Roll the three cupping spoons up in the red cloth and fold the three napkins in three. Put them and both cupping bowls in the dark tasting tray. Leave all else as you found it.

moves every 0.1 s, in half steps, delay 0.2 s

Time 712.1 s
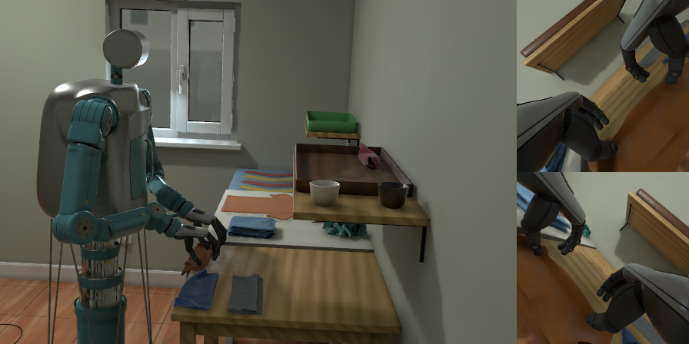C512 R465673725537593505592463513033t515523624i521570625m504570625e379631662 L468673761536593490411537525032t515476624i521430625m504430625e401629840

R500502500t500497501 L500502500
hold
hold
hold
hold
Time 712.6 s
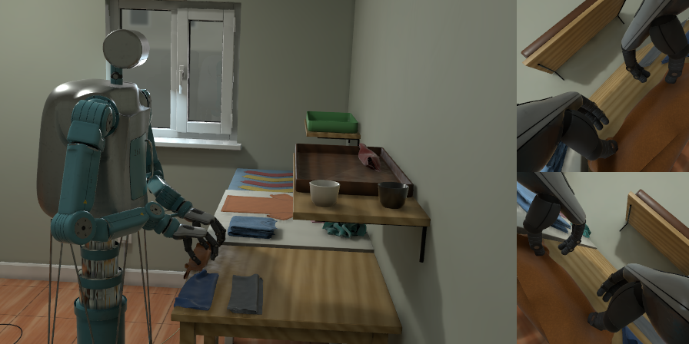C512 R463673726537593505592463513031t515524625i521570625m504570625e379631661 L467673761536593490411537525031t515476625i521430625m504430625e401629840

L500502500
L496502501
L494502501
L492502501
L490502501t500503500
hold
Rt501497500 Lt500504500
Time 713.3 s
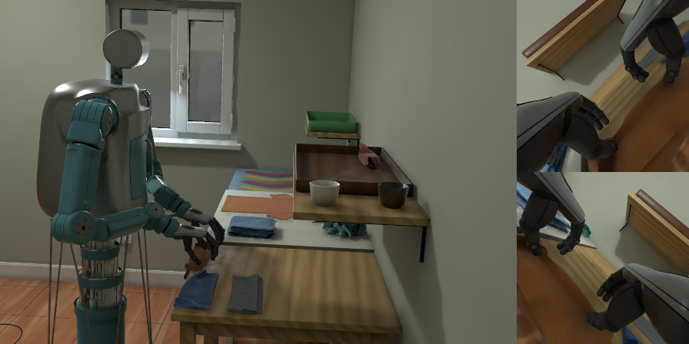C512 R463673726537593505592463513031t515524625i521570625m504570625e379631661 L466673761536593490411537525031t515476624i521430625m504430625e400629840

hold
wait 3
L500490498500500498500t501510500i500494500m500494500
L499478496497502496500t501517500i500488500m500489500
L499468494497502496500t500517500i500486500m500486500
L497464494497504494500t499508500
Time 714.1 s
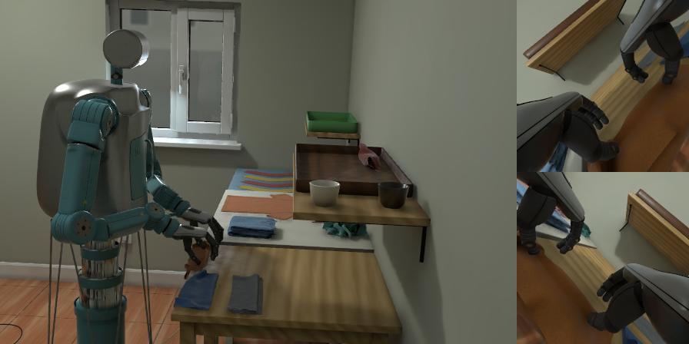C512 R463673725537593505592463513032t515524624i521570625m504570625e379631661 L465672761536593490411538525041t516482624i521427625m504426625e399629841

L492472497497504490500t499501500
L482484502496506484500
L469492506493506481500
Rt500497500 L455496510493508479500
L447498511493508479500e460482530
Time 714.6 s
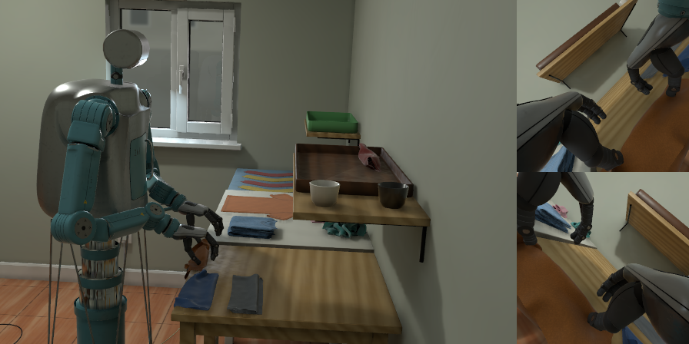C512 R463673725537593505592463513032t515524624i521570625m504570625e379631661 L462665761544588485416547528063t515492624i521415625m504415625e397628843

L447500511491508479500
Rt500497501 L455508512491508479500
L461516509491506477500
L467528509491506477500
L471538508491506477500
